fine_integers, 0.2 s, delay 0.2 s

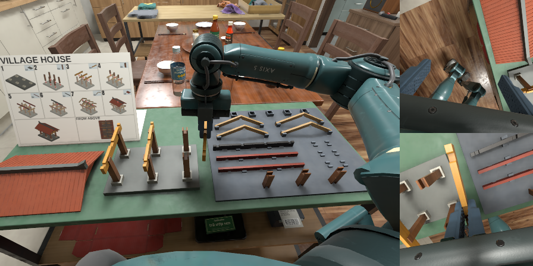R 432 -212 150, 0 -1 -100, -49 -87 1, 7. L 410 312 279, 1 1 -100, 58 -82 0, 110. Base. Head -26 43. Camera 104 -36 497, 66 -32 -68, -44 -90 0
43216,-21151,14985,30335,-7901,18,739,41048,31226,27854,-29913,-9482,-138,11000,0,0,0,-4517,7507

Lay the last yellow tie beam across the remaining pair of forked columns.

45566,-16331,14601,30823,-5929,-22,39,41021,31243,27840,-29915,-9485,-129,11000,-2,-5,0,-4510,7508
